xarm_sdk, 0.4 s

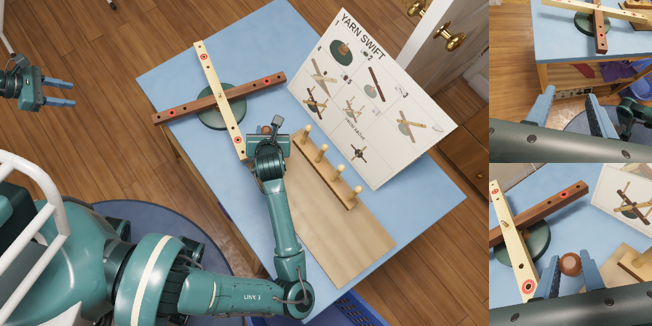R 509 -325 107, 72 19 -67, 26 -97 0, 28. L 447 218 157, 37 -64 -67, -87 -49 -1, 45. Base. Camera 68 -382 1074, 32 9 -94, 27 -96 0
right.set_servo_cartesian([508.9, -324.6, 107.4, 179.7, -48.1, 15.1])
right.set_gripper_position(219)
left.set_servo_cartesian([446.7, 218.0, 157.1, -179.2, -48.1, -61.0])
left.set_gripper_position(352)
base.move(0.0, 0.0, 0.0)

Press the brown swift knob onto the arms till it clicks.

right.set_servo_cartesian([561.9, -231.1, 116.6, 179.6, -48.3, 28.0])
right.set_gripper_position(1)
left.set_servo_cartesian([446.9, 217.7, 157.0, -179.2, -48.2, -61.0])
